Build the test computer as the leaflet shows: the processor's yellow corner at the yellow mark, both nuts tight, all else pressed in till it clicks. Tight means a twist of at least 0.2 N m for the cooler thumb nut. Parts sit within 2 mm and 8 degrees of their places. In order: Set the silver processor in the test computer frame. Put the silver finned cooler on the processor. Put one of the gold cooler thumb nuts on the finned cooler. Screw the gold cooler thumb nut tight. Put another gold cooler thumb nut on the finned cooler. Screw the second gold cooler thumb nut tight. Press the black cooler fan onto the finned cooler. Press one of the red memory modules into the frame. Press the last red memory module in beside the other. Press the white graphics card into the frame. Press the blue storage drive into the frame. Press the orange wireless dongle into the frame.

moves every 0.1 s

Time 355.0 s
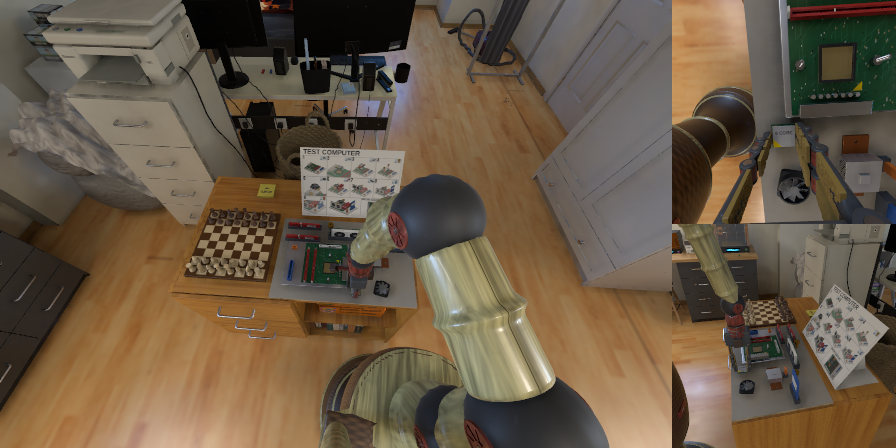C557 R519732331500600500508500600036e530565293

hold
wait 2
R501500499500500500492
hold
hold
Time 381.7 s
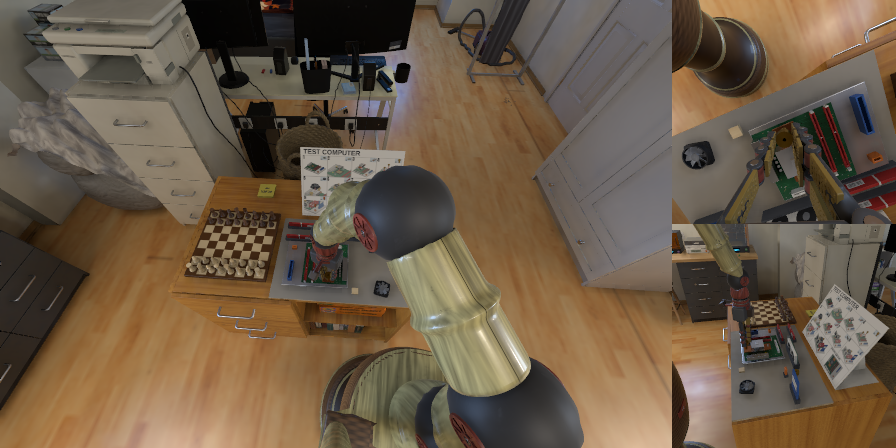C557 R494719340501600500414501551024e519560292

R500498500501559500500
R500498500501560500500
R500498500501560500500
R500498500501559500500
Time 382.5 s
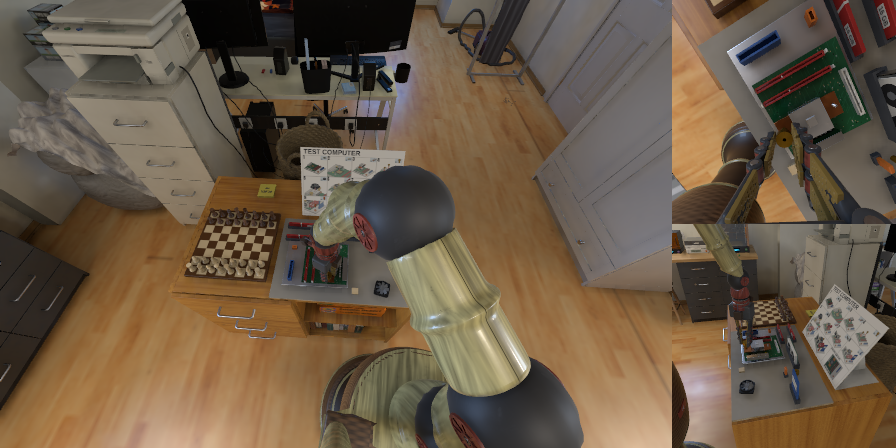C557 R494719340500600500559500580027e520560291

R501498500501537500500
R501499498500515500500
hold
hold
hold
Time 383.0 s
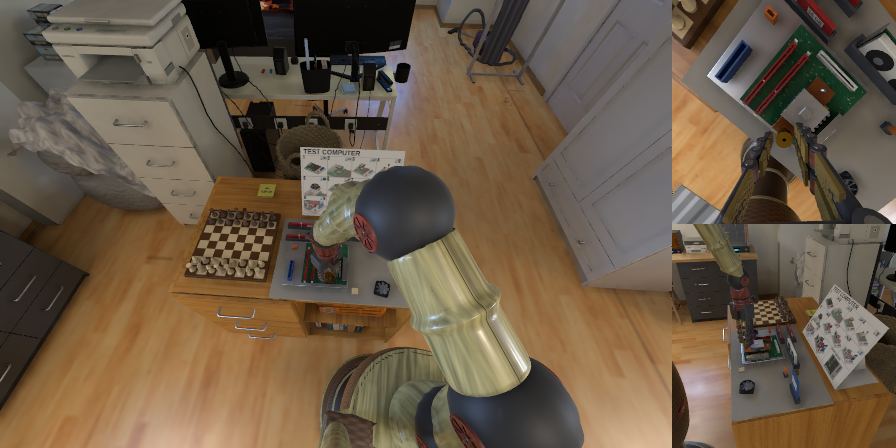C557 R494719340500600500576500565034e520560291

hold
R501498499500477500500
R501498499500453500500
R501498499500441500500
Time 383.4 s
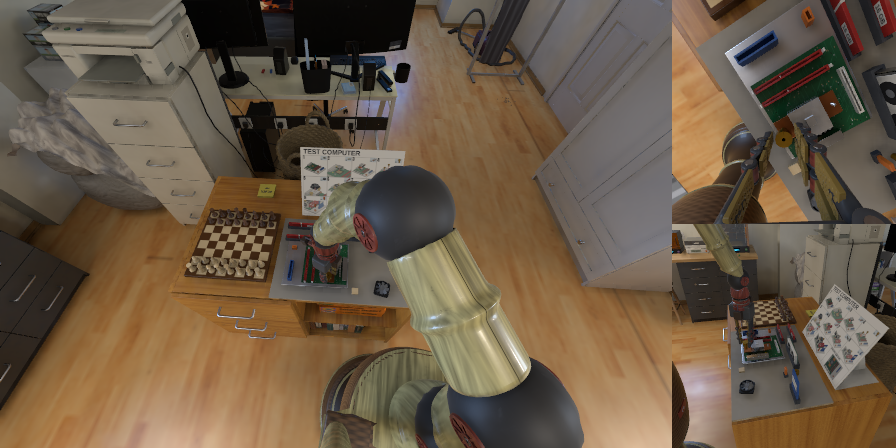C557 R494719340500600500543500590034e519560291

R501498498500441500500
R501498498500441500500
R501498499500441500500
R501499499500441500500
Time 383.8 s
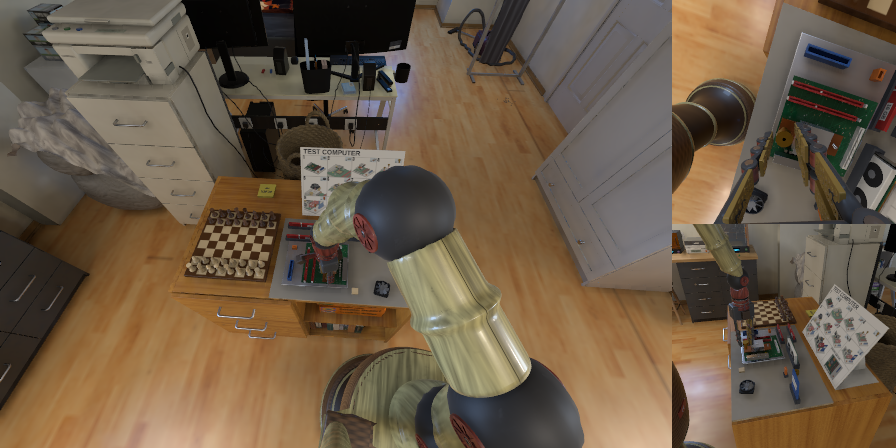C557 R494719340501600500463500593034e519560291

R501499499500441500500
R501499499500440500500
R501498499500440500500
R501498499500441500500
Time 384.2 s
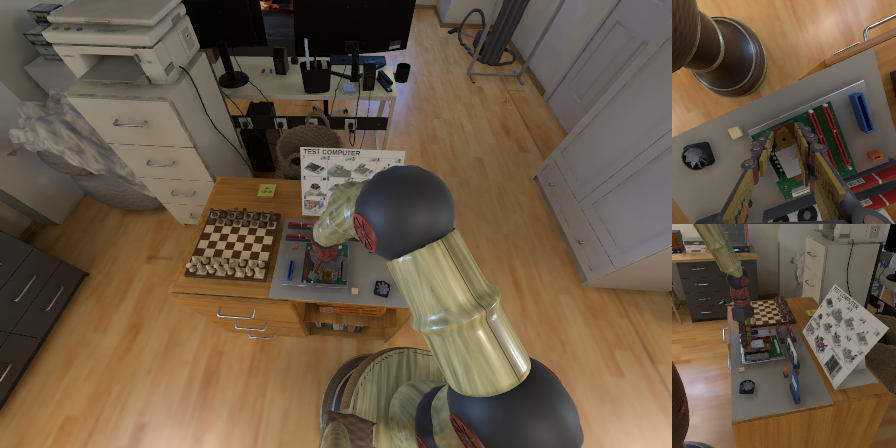C557 R494719340500600500406500534034e519560291

R501498499500441500500
R501498500500441500500
R501498500500441500500
R501498499500441500500
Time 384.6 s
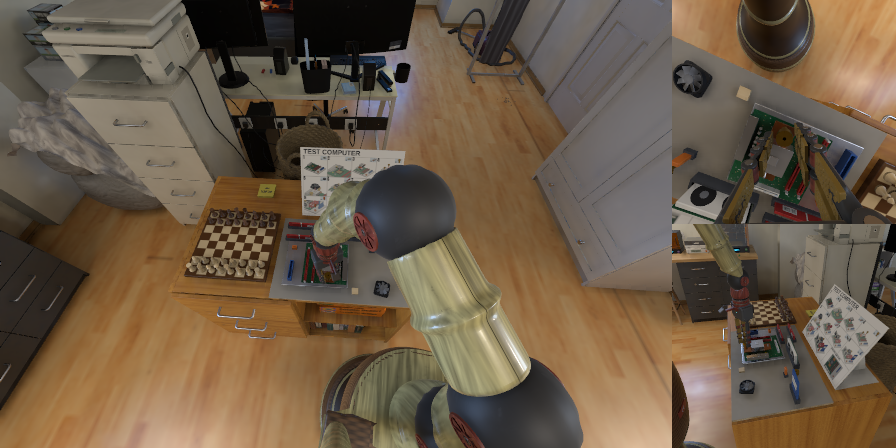C557 R494719340500600500412500453034e520560291

R501498499500441500500
R500498499500441500500
R500499500500441500500
R500499499500440500500
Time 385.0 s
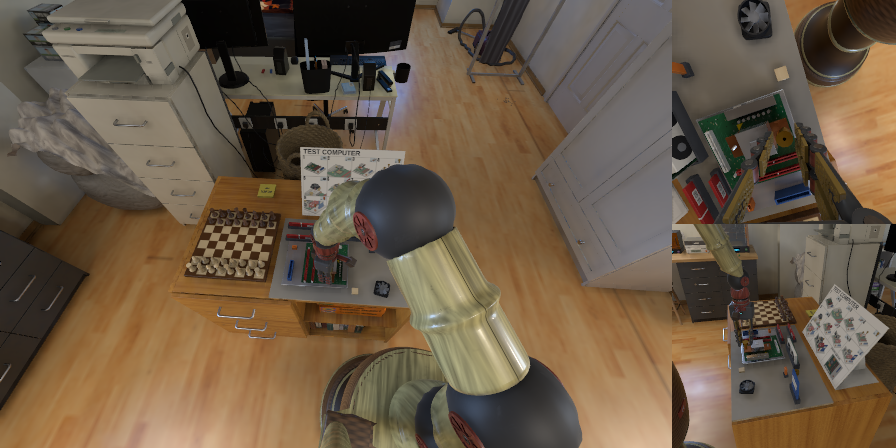C557 R494719340500600500475500403034e520560292

R501498499500440500500
R501498499500441500500
R500498499500441500500
R500499499501441500500
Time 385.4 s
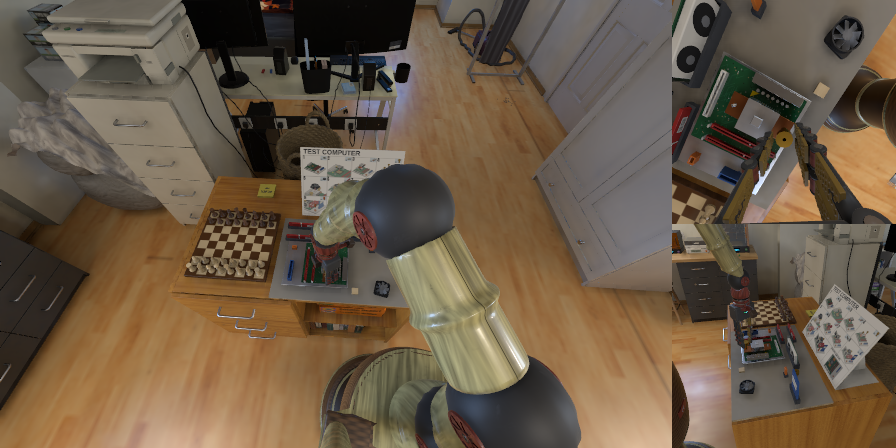C557 R494719340500600499555499417034e519560292

R500498499501441500500
R501498499500441500500
R500498499500441500481
R500499499500441500500
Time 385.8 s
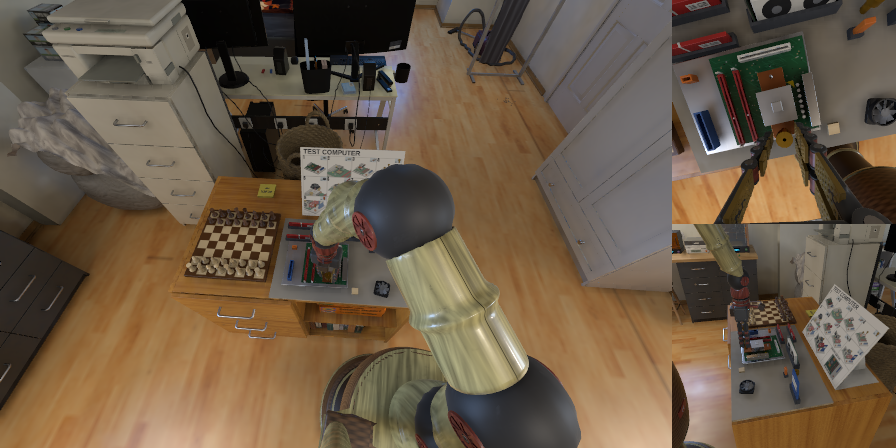C557 R494719340500600500599500485034e519560292

R500499498500448500500
R501498499500487500500
R501498499500530500500
R501498499500554501500
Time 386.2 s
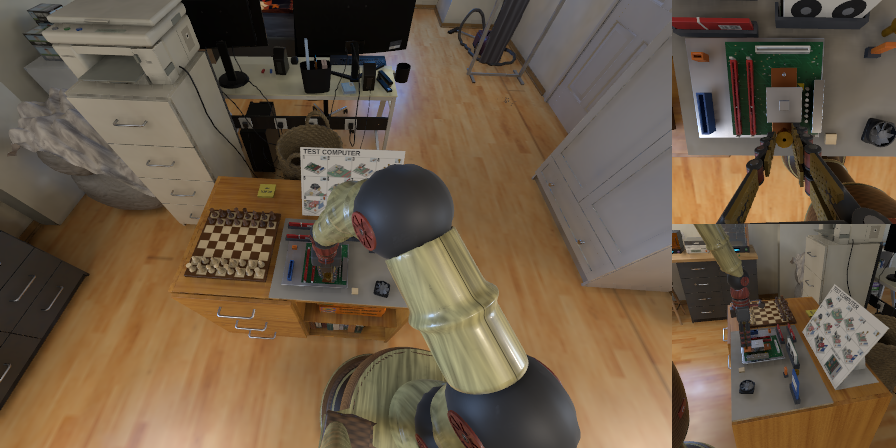C557 R494719340501600500599499487025e519560292

R501498499500559501500
R501498499500560500500
R501498499500560500500
R500498499500560500500
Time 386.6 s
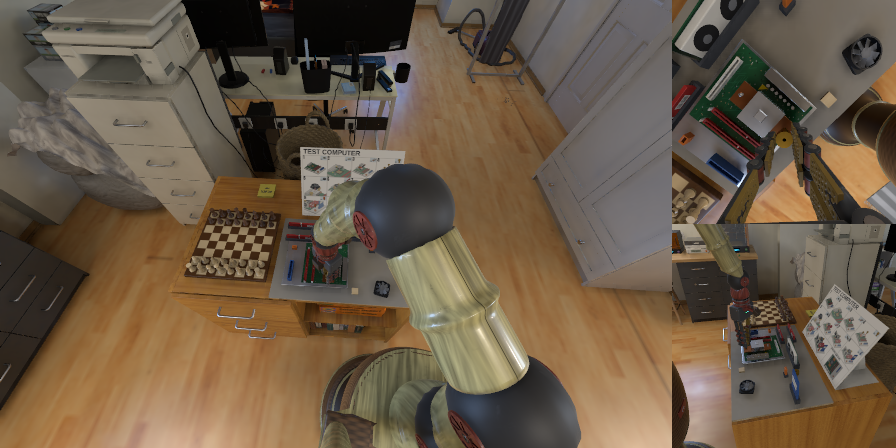C557 R494719340500600500557500418024e519560292

R500498499500559500500
R500498499500559500500
R500498499500559500500
R500498499500560500500
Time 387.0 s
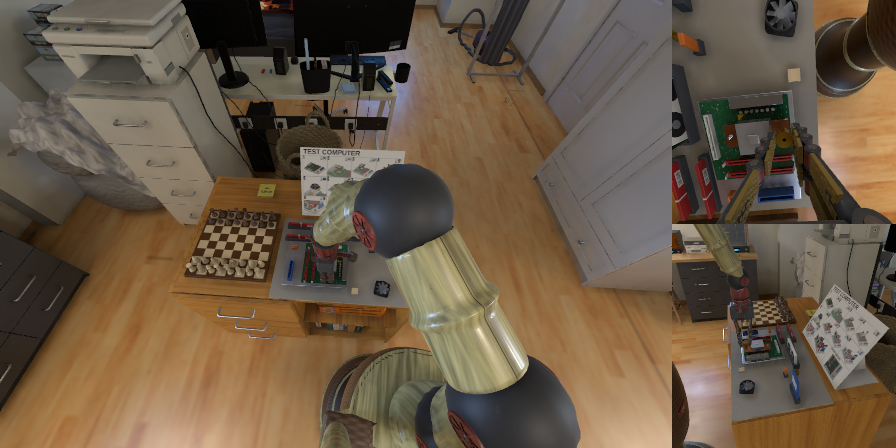C557 R494719340500600500477500403024e519560292

R500498499500560500500
R500498499500559500500
R500498499500559500500
R500498499501559500500
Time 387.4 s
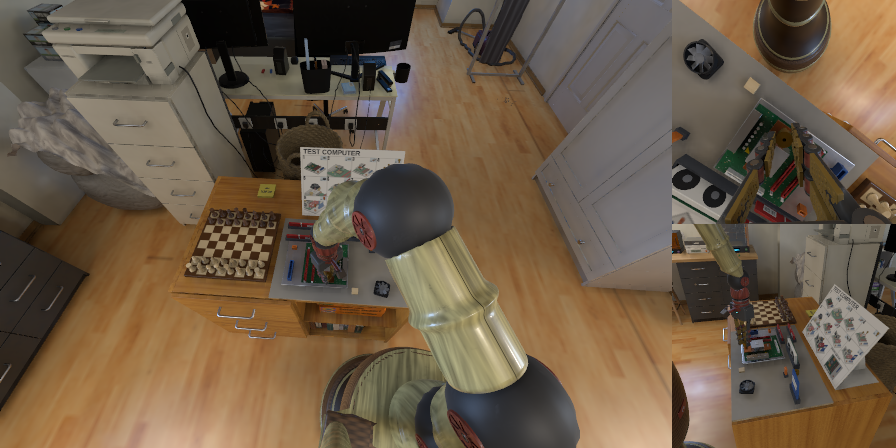C557 R494719340501600499412500452024e519560292

R500498500501559500500
R500498500501559500500
R500498500501560500500
R500498500501560500500
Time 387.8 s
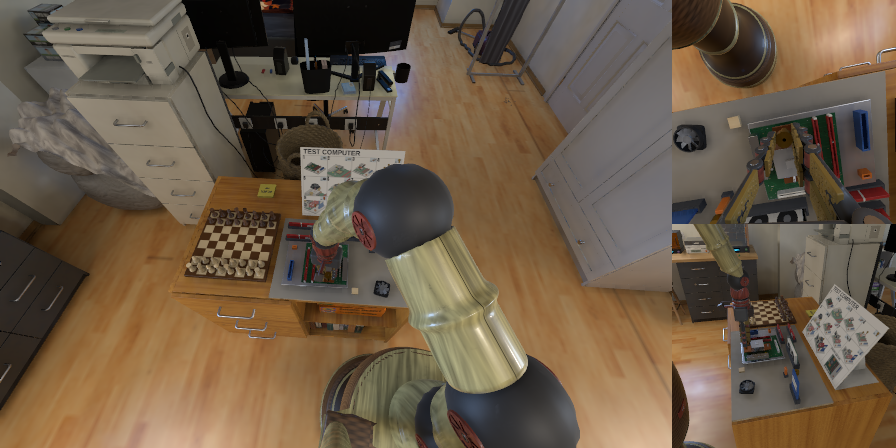C557 R494719340501600499406501533024e519560292

R500498500501559500500
R500498500501559500500
R500498500501559500500
R501498500501559500500
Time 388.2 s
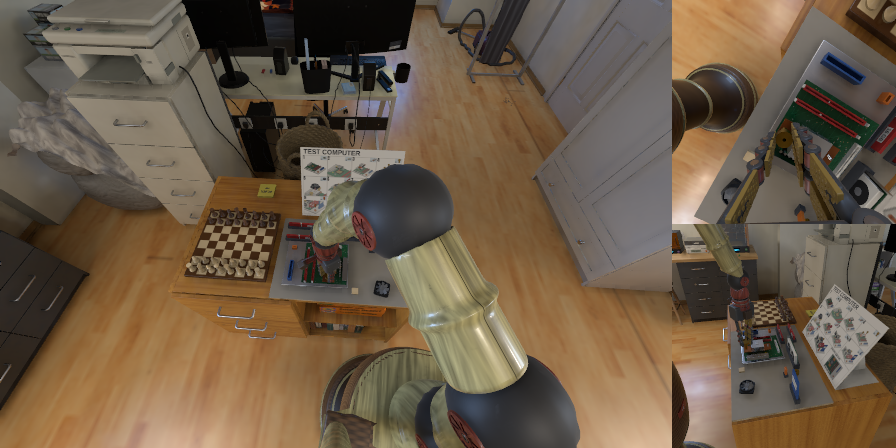C557 R494719340500600499461501592024e519560292

R501498500501559500500
R501498500501560500500
R501498500501560500510
R501498500501559500500
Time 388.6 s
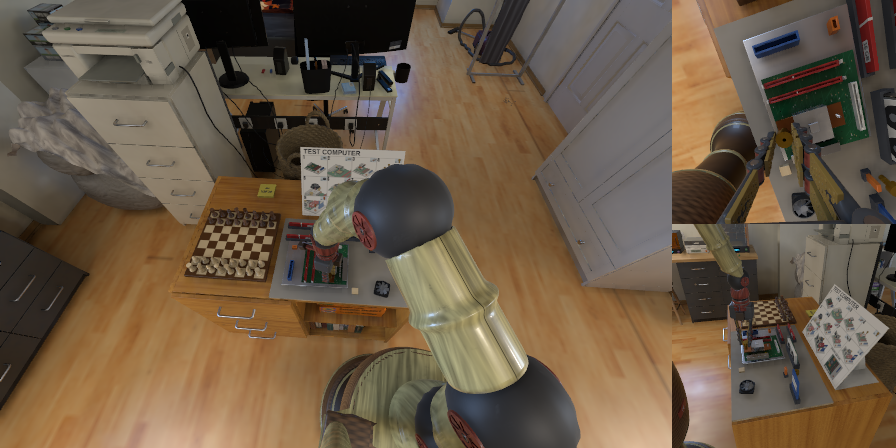C557 R494719340500600499542501591024e519560292

R501498499501555500500
R501498499501536500500
R501498498500515500500
hold
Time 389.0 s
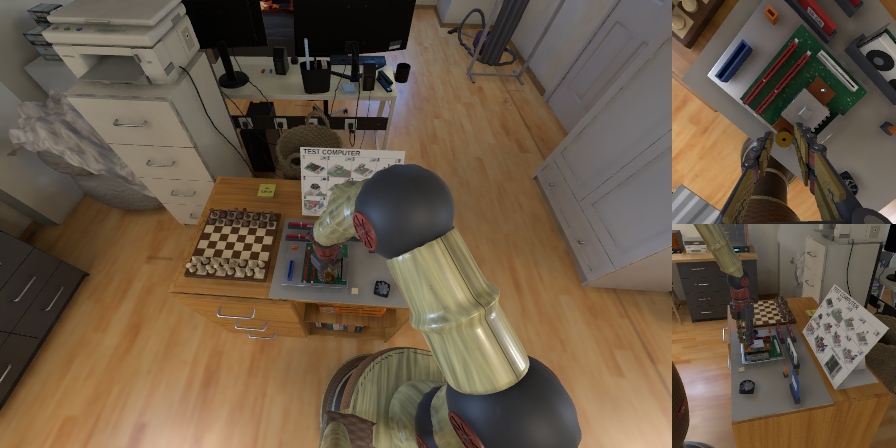C557 R494719340500600500576500565034e519560292

hold
hold
hold
R501499499500477500500
R501498499500454500500
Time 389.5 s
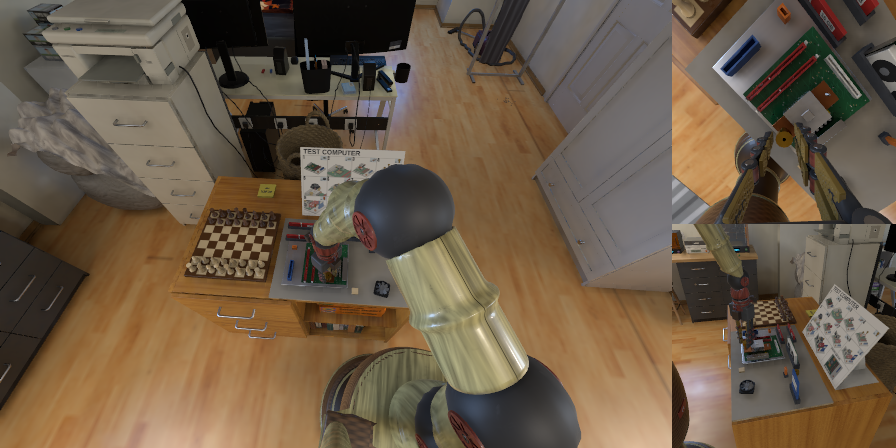C557 R494719340500600499561500579034e519560292

R501498499500441500500
R501498499501441500500
R501499499500441500500
R501498498500441500500
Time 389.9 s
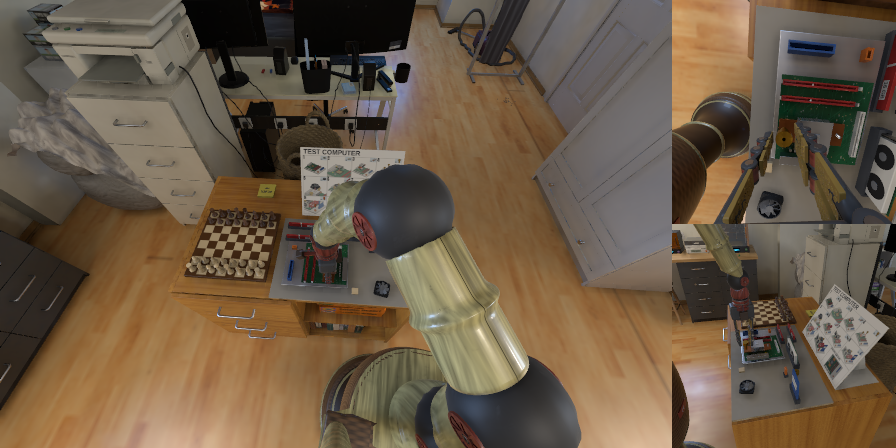C557 R494719340500600500483500599034e519560292

R501498499500440500500
R501498499500440500500
R501499499500441500500
R501498499500441500500
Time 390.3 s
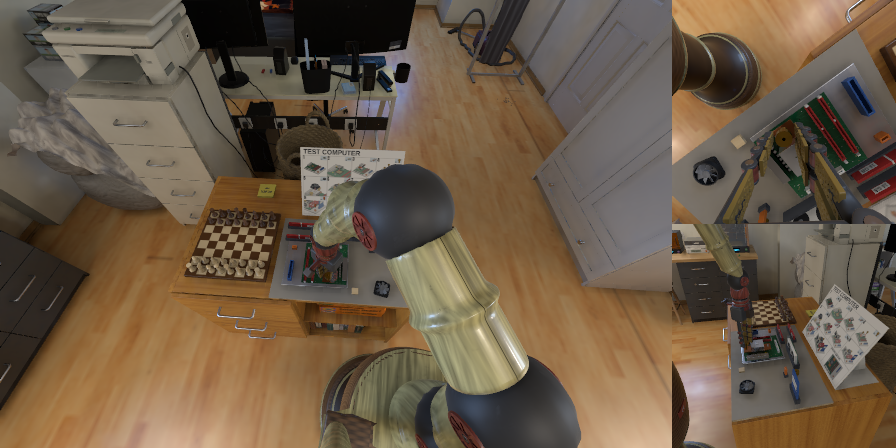C557 R494719340500600500415500553034e519560292

R501498499500441500500
R501498499500441500500
R501499499500441500500
R501499499500441500500
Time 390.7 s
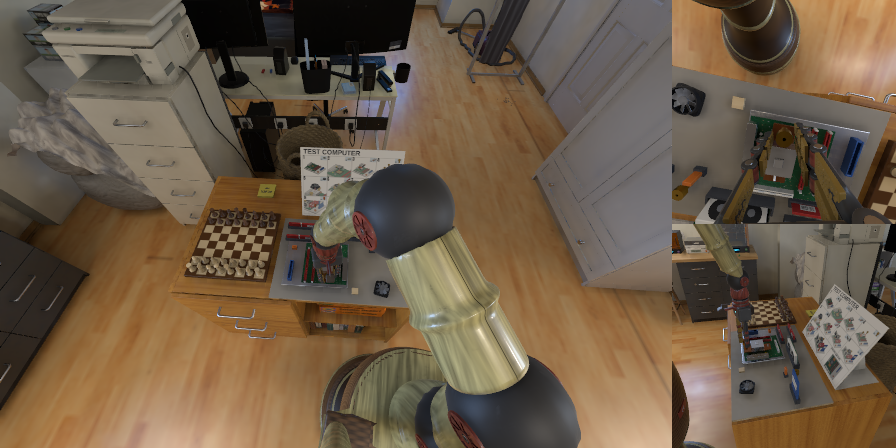C557 R494719340500600500404500473034e519560292

R501498500500441500500
R501498500500441500500
R500498499500440500500
R500498499500440500500
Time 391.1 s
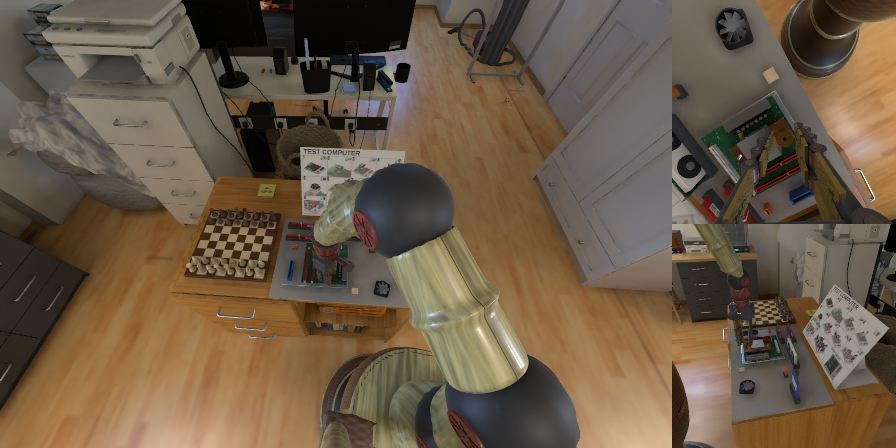C557 R494719340500600500456500410034e519560292

R500498499500441500500
R501499499500441500500
R501499499500441500500
R500498499500441500500
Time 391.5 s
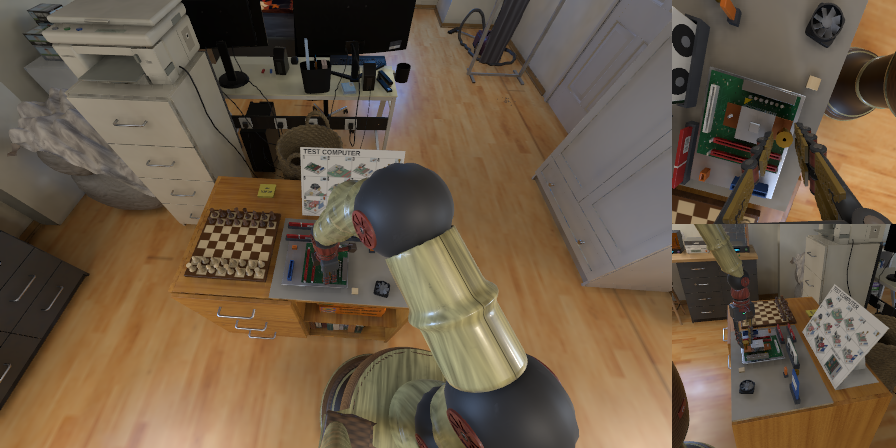C557 R494719340500600499537499407034e519560292

R500498499501441500500
R500498499501441500500
R501498499500441500500
R501498499500440500481
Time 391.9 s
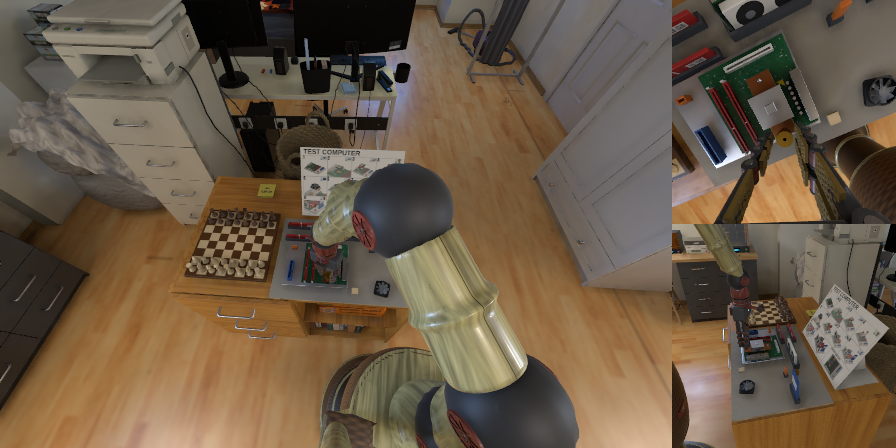C557 R494719340501600500594499465034e519559292

R501499499500440500500
R500499498500448500500
R500498499500488500500
R501498499500530500500
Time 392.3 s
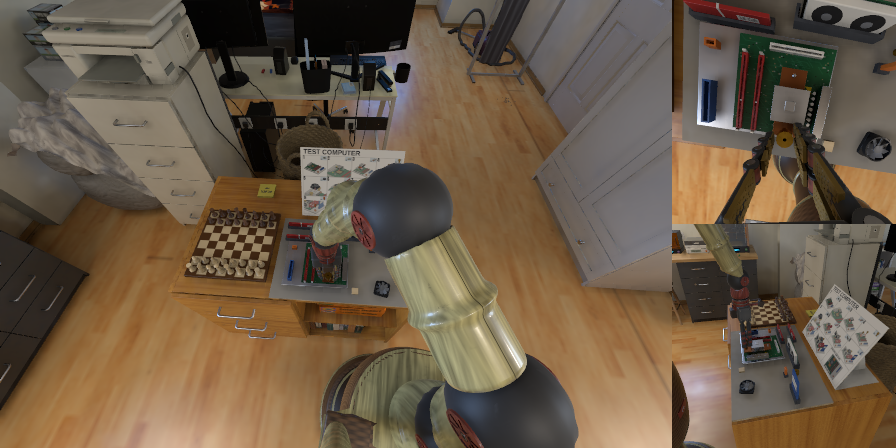C557 R494719340501600500600499506028e519560292

R501498499500554500500
R501498499500559501500
R500498499500560501500
R500498499500560500500
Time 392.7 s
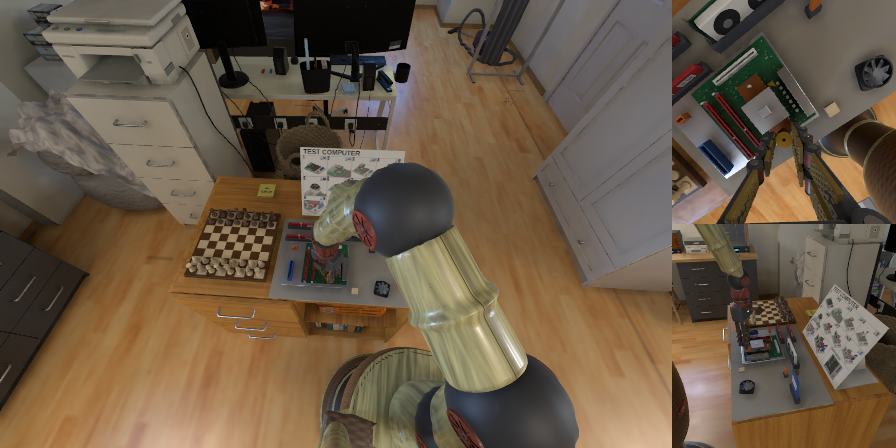C557 R494719340500600500573500431024e519560292

R500498499500559500500
R500498499500559500500
R500498499500560500500
R500498500500560500500
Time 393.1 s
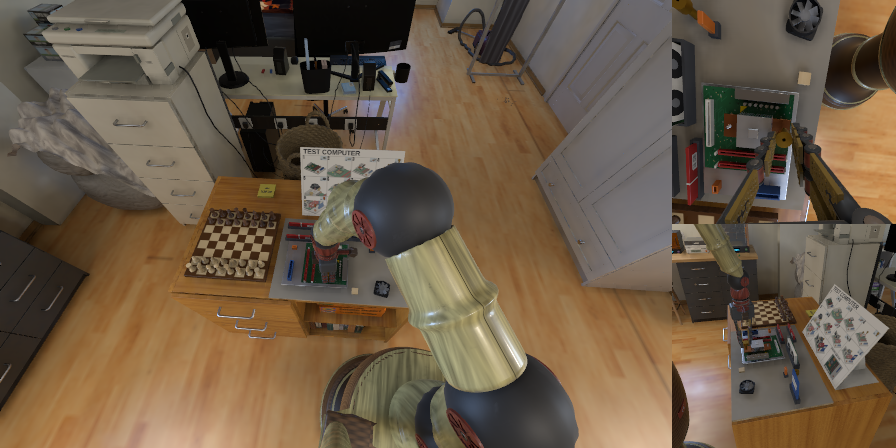C557 R494719340500600500497500400024e519560292

R500498500500559500500
R500498500501559500500
R500498500501559500500
R500498500501559500500
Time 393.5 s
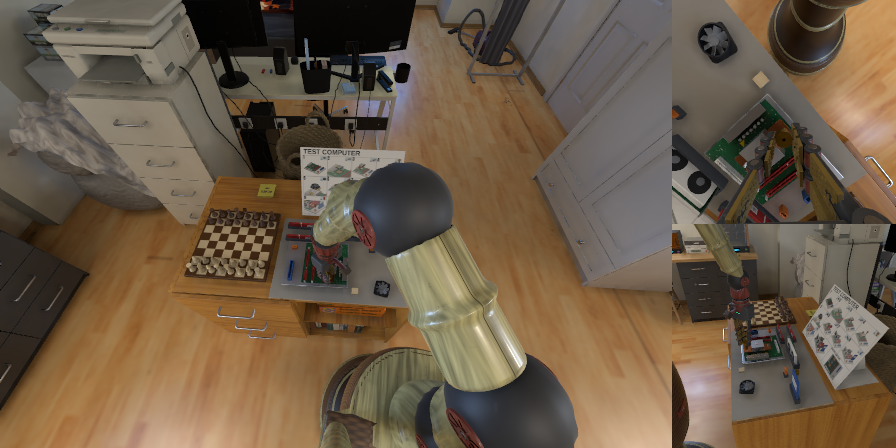C557 R494719340500600499425500434024e519560292

R500498500501560500500
R500498500501560500500
R500498500501559500500
R501498500501559500500
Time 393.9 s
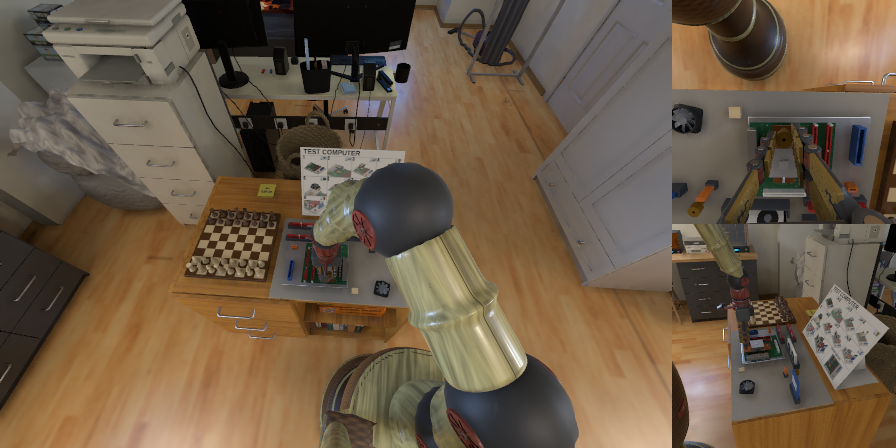C557 R494719340500600499401500512024e519560292

R501498500501559500500
R501498500500559500500
R501498500500559500500
R501498500500560500500
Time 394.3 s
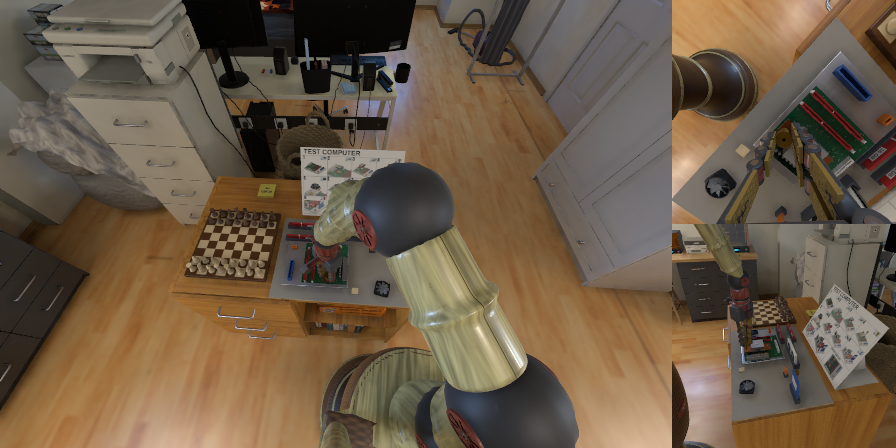C557 R494719340500600500442500582024e519559292

R501498500500560499500
R501498499500559499500
R501498499500559500500
R501498499500559500510
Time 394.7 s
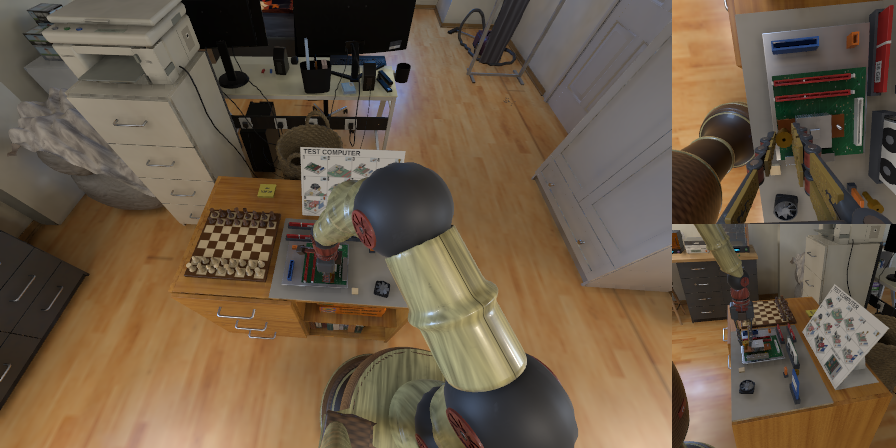C557 R494719340500600500522500597024e519559292

R501498499500559500500
R501498499500556500500
R501498499500537500500
hold
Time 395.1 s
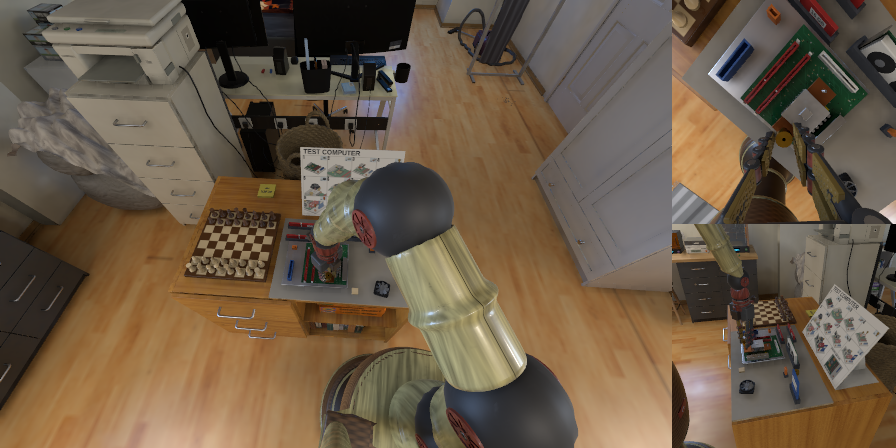C557 R494719340500600500576500565033e519559292

hold
hold
hold
hold
R501499499500477500500
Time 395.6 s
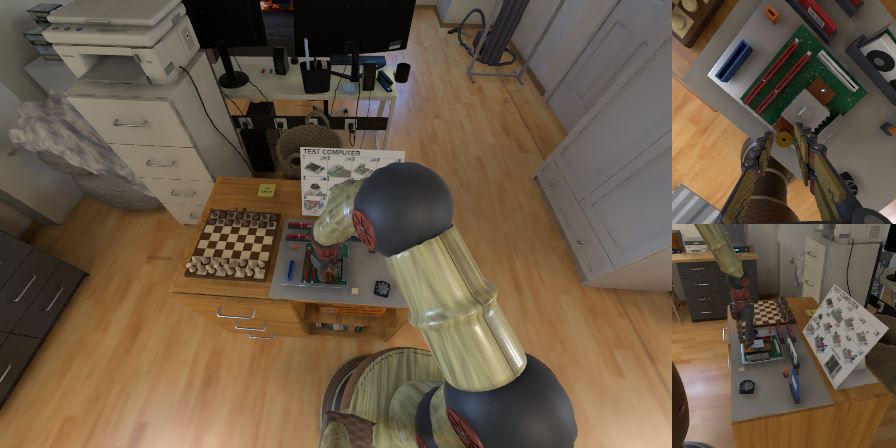C557 R494719340500600500574500567034e519559292

R501499499500454500500
R501498499500442500500
R500498498501441500500
R500498498501440500500
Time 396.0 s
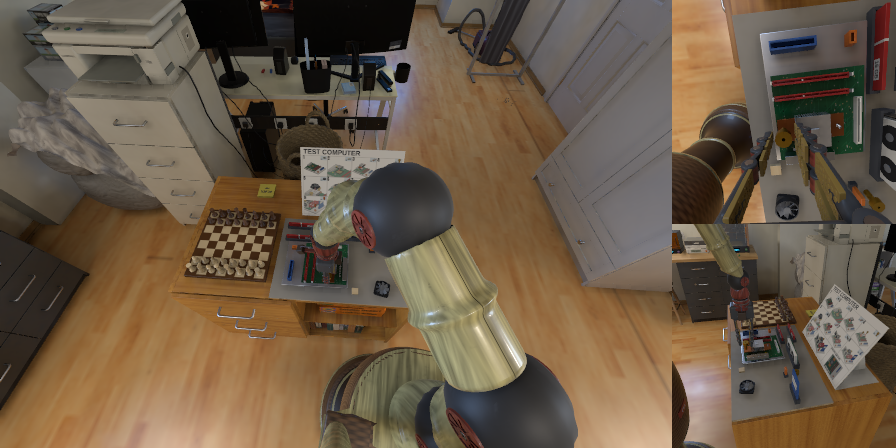C557 R494719340500600500503500600034e519559292

R501498498500440500500
R501498499500441500500
R502499500500441500500
R501499499500441500500
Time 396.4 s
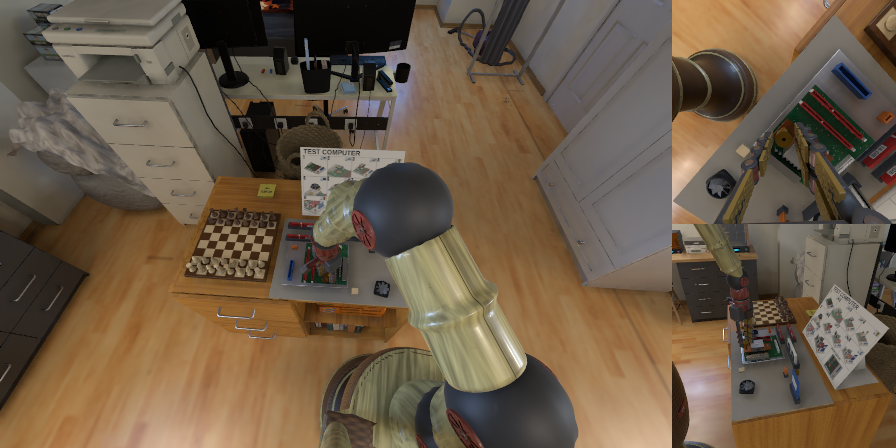C557 R494719340500600500428500569034e519559292

R501498499500441500500
R501498499500441500500
R501498499500441500500
R501498499500441500500
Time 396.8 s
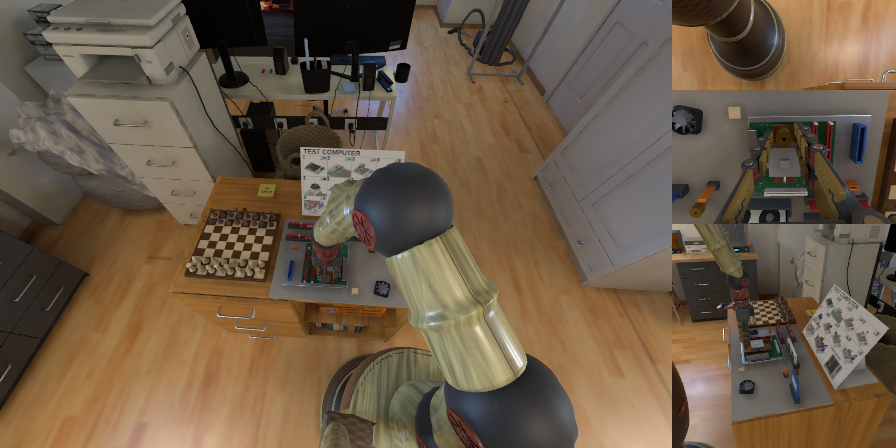C557 R494719340500600500400500493034e519559292

R501498499500441500500
R501499499500441500500
R501499500500440500500
R501498500500440500500
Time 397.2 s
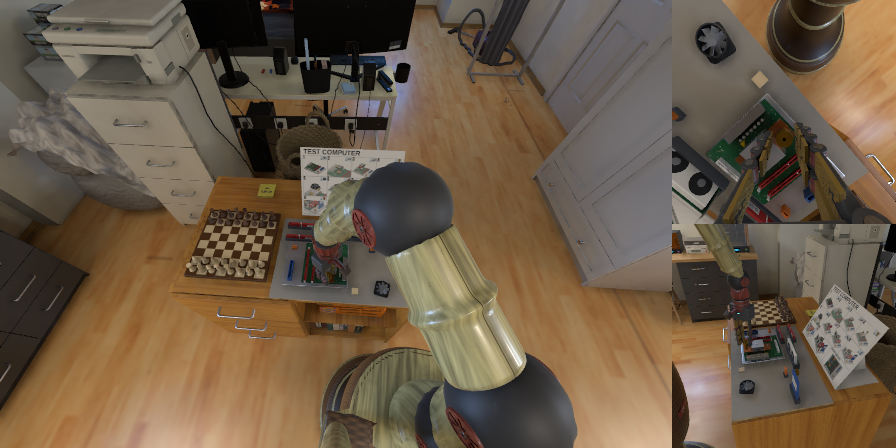C557 R494719340500600499438500421034e519560292

R500498499500441500500
R500498499501441500500
R500498499501441500500
R501498499500441500500
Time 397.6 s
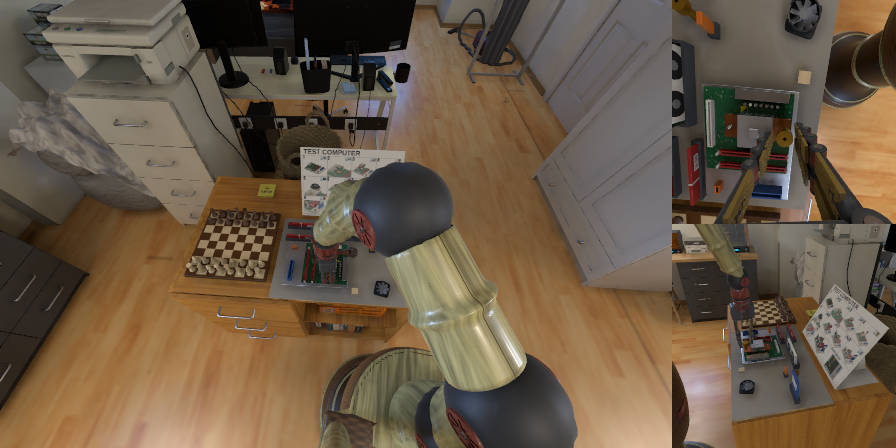C557 R494719340500600500517500401034e519559292

R501499499500441500500
R500499499500441500500
R500498499500441500500
R500498499500440500500
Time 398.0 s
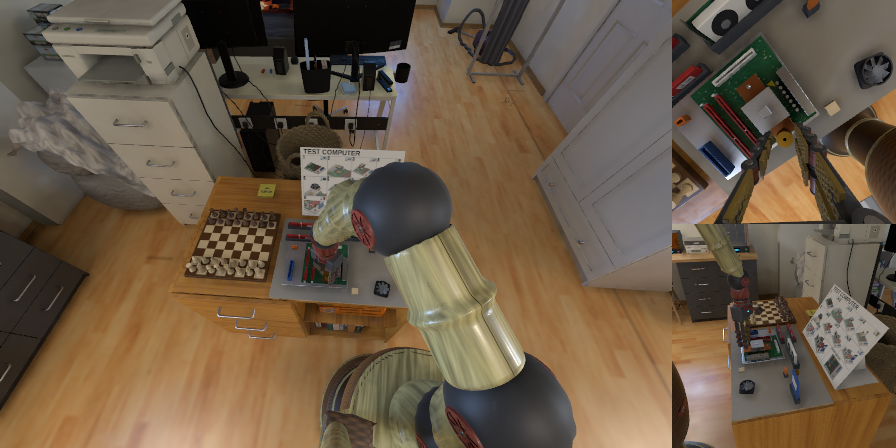C557 R494719340500600500584499446034e519560292

R501498499500440500481
R501498499500441500500
R501498499500449500500
R500498499500486501500
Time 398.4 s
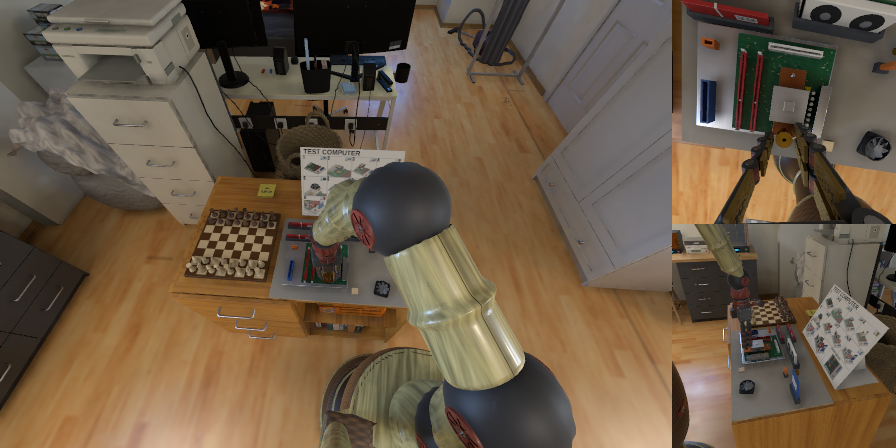C557 R494719340501600500598499518031e519560292

R500498499500528501500
R501498499501552500500
R501498499501557500500
R500498499500557500500
